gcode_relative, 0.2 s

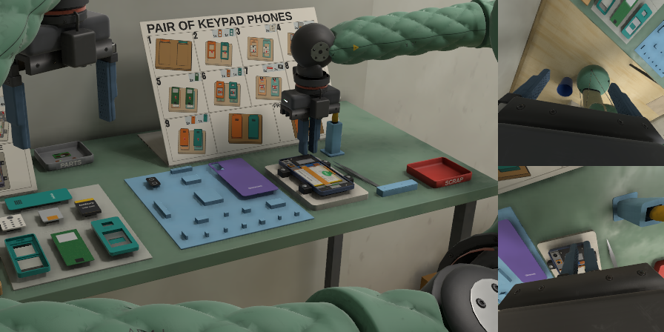R 658 -328 42, -1 0 -100, -39 -92 0, 12. L 550 327 302, 0 0 -100, 0 -100 0, 110. Camera -111 798 604, 58 -71 -41, -77 -64 3

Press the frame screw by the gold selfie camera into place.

T1 G91 G1 X0.0 Y-0.3 Z-2.0
